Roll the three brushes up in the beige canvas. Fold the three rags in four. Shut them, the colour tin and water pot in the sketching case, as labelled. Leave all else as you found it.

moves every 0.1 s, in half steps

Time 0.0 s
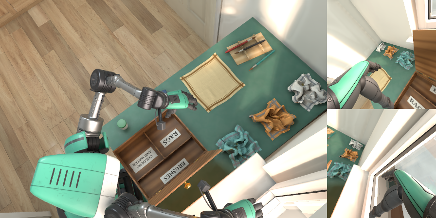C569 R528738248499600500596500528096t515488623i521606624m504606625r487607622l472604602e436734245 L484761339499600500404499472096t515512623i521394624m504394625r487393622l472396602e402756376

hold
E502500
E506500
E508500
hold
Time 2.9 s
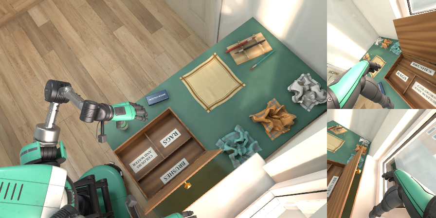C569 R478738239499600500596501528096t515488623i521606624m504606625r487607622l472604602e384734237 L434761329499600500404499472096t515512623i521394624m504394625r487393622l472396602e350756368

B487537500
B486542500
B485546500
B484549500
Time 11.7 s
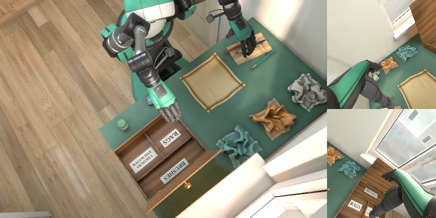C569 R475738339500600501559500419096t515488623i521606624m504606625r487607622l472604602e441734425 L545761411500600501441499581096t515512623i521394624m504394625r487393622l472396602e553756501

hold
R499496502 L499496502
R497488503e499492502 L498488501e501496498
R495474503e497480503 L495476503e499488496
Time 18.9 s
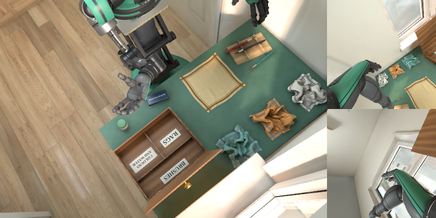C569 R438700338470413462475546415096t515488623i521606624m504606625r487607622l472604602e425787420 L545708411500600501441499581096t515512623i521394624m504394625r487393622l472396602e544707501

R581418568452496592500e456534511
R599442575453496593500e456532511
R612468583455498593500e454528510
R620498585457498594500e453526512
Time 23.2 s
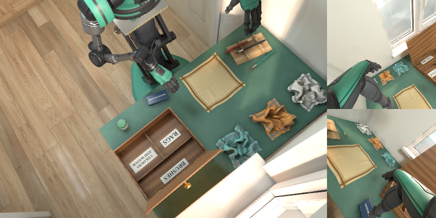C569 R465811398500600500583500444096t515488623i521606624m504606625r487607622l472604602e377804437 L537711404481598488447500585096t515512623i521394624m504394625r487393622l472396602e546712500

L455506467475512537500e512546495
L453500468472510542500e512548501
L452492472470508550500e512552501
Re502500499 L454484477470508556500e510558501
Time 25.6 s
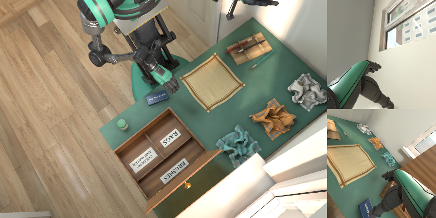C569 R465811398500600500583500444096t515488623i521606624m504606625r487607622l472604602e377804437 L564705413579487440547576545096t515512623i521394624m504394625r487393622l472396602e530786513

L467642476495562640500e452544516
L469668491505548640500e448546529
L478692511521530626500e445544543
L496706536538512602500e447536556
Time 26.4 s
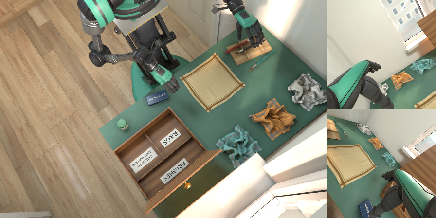C569 R465811398500600500583500444096t515488623i521606624m504606625r487607622l472604602e377804437 L560780427518584449455553571096t515512623i521394624m504394625r487393622l472396602e510800532

L510638605555502517500e476498556
L503616601548506513500e480496550
L499596593542506512500e482496543
L495576584536506512500e486494536
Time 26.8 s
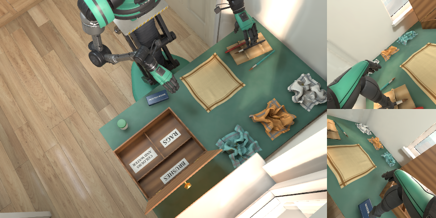C569 R465811398500600500583500444096t515488623i521606624m504606625r487607622l472604602e377804437 L561808452507598484453518587096t515512623i521394624m504394625r487393622l472396602e505800543

L493558571530506510500e490492528
L493544556525506509500e494494523
L495530542517504507500e495494517
L497518526511502505500e497496510
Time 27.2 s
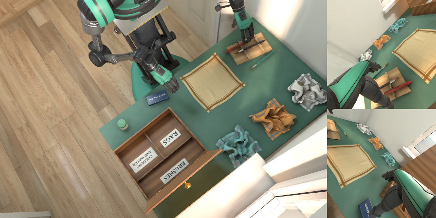C569 R465811398500600500583500444096t515488623i521606624m504606625r487607622l472604602e377804437 L559816463500600498456502590096t515512623i521394624m504394625r487393622l472396602e503799548

L498508514
hold
hold
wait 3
L499498498
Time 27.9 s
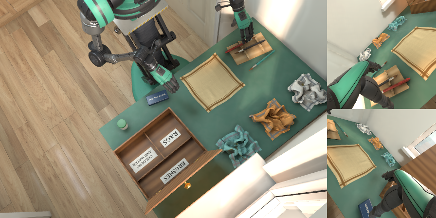C569 R465811398500600500583500444096t515488623i521606624m504606625r487607622l472604602e377804437 L559817464500600500456500590096t515512623i521394624m504394625r487393622l472396602e503798549

hold
hold
hold
E510510
E536534
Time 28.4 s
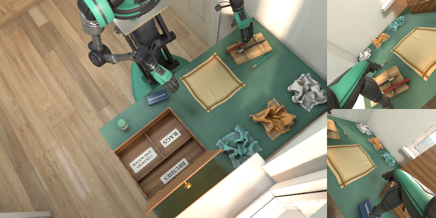C569 R465811398500600500583500444096t515488623i521606624m504606625r487607622l472604602e377804437 L559817464500600500456500590096t515512623i521394624m504394625r487393622l472396602e503798549

E570565
E599592
E612604
E604597
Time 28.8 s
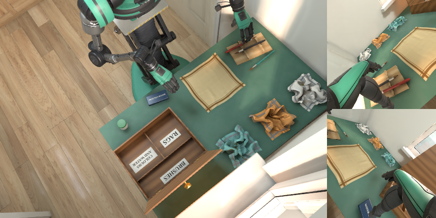C569 R465811398500600500583500444096t515488623i521606624m504606625r487607622l472604602e377804437 L559817464500600500456500590096t515512623i521394624m504394625r487393622l472396602e503798549

E576571
hold
hold
hold
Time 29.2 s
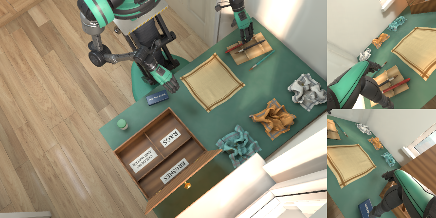C569 R465811398500600500583500444096t515488623i521606624m504606625r487607622l472604602e377804437 L559817464500600500456500590096t515512623i521394624m504394625r487393622l472396602e503798549

hold
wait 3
Lm500502500
Li498500500m500519499r500511501l500502501
Li496500500m500544485r500542494l502524507
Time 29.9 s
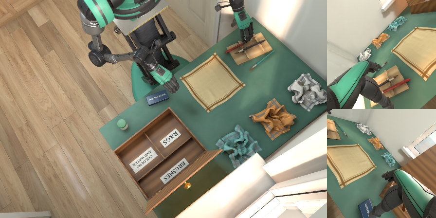C569 R465811398500600500583500444096t515488623i521606624m504606625r487607622l472604602e377804437 L559817464500600500456500590096t515512623i521394624m504395625r487393622l472396602e503798549

Li495500500m502556462r502564467l506554496
Lm502543456r503552447l507562468
Li498500500m502519468r502525453l504539454
Ll502513465
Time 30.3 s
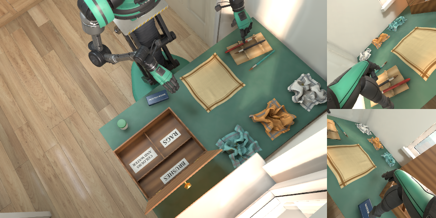C569 R465811398500600500583500444096t515488623i521606624m504606625r487607622l472604602e377804437 L559817464500600500456500590072t515512623i516396624m506455586r490460581l478458588e503798549

Lm500501494r500500493l501500485
Li500501500m500500495r500500497l501500493
L500504500502502499500t500494501i500506501
L500512500t500489501i500511501
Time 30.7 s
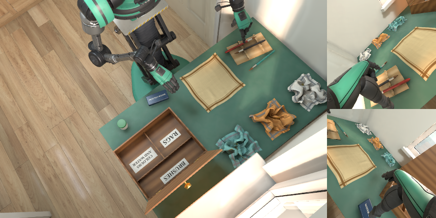C569 R465811398500600500583500444096t515488623i521606624m504606625r487607622l472604602e377804437 L559817464500600500456500590071t515512623i516396624m506456575r490460567l479461561e503798549

L500518500500502497500t500488501i499514499
L499518498502502496500t500489499i499514492
L499518498502502496500t500490494i500514485
L499518498502502496500t500488487i501512485
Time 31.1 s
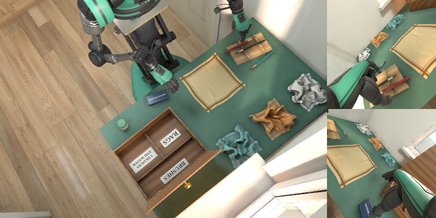C569 R465811398500600500583500444096t515488623i521606624m504606625r487607622l472604602e377804437 L559820464502600501457500590047t515498624i515414621m506456574r490460566l479461559e502798549

L500518500502500496500t500489484i501510490
L502518499502500496500t501490487i502510496
L500518497t501489493i501509499
L499518498502502496500t501490498i501505500
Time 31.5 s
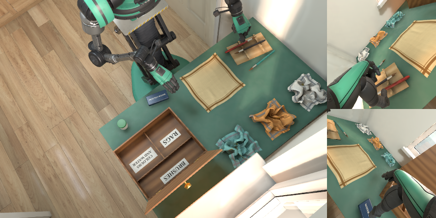C569 R465811398500600500583500444096t515488623i521606624m504606625r487607622l472604602e377804437 L559825464505600502458500591024t516482607i517430608m506456574r490460566l479461559e500799550

L499518498t500496500i500504500
L500518500502502496500t500499500
L500518500502502496500
L499518498502502496500t501497500
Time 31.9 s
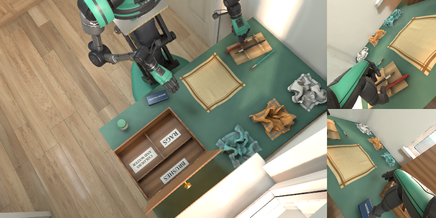C569 R465811398500600500583500444096t515488623i521606624m504606625r487607622l472604602e377804437 L559828463508600503459500591017t517477607i517433608m506456574r490460566l479461559e499799550

L499518498t501496500
L500518497502502496500t500498499i500502499
L502518499t500496498i501505498m500500497r500499498l500499498
L499518498502502496500t500500499i500501500m501500500r500499500l500499500
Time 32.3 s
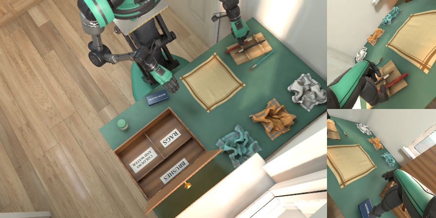C569 R465811398500600500583500444096t515488623i521606624m504606625r487607622l472604602e377804437 L559832463510599505460500592013t517474606i518435607m506456574r490460566l479461559e498799551

L499518498t500497499i500503499m500500499r500500499l500500499
L499518498502500496500t500500501i499497501m500500502r500500501l500500501
L500512500
L500506500
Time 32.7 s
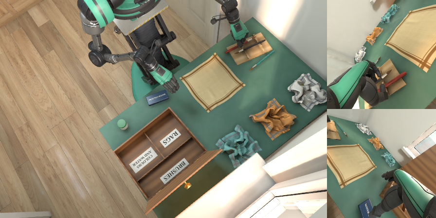C569 R465811398500600500583500444096t515488623i521606624m504606625r487607622l472604602e377804437 L559836463513599505460500592012t517472606i517434607m506457574r490460566l478461559e497799551

hold
hold
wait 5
L501512502
L505526503t500498499i500502499m500500499r500500499
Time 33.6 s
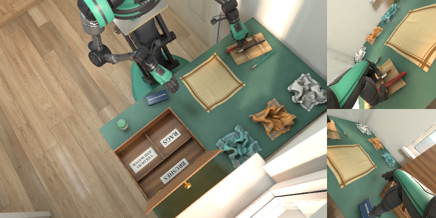C569 R465811398500600500583500444096t515488623i521606624m504606625r487607622l472604602e377804437 L559837463513599506460500592012t517472606i517433608m506457574r490460566l478461559e497799551

L505534503t500498500i500502500m500499500r500500501
L505534503m500500499r500500499
L505532503t500497499i500503499m500500497r500500497l501500498
L505532503t500500501i500501500m500500501r500500501l501500500
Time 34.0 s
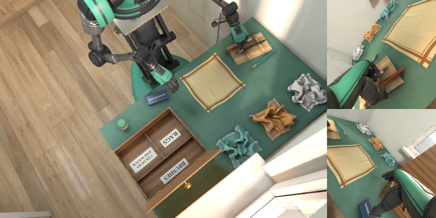C569 R465811398500600500583500444096t515488623i521606624m504606625r487607622l472604602e377804437 L560844463513599506460500592009t517470606i518435607m506456573r490460565l478461559e496800551

L505532503t500499500i500502500m500500501r500500501
L505530503t500501501i500499501
L503520503t500501500
L500508500
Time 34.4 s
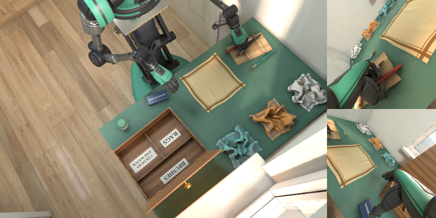C569 R465811398500600500583500444096t515488623i521606624m504606625r487607622l472604602e377804437 L561849464513599505460500592009t517470606i518436608m506456574r490460566l479461559e496800550

hold
hold
Lt500497500i500503500
Lt500495500i500505500
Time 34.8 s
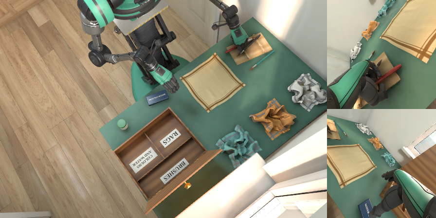C569 R465811398500600500583500444096t515488623i521606624m504606625r487607622l472604602e377804437 L561850464513599506460500592008t517469606i518436608m506456574r490460566l479461559e496800550

hold
Li500505500
Li500505500
Li501505500
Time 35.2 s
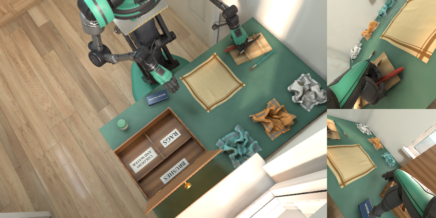C569 R465811398500600500583500444096t515488623i521606624m504606625r487607622l472604602e377804437 L561850464513599505460500592002t517466606i518442609m506456574r490460566l479461559e496800550

Lt500502500i500501499
Lt501499498i501503497m500500498r500500498l500500498
Lt501498498m500500497r500500497
Lt501495498i501504499m500500497l500500497
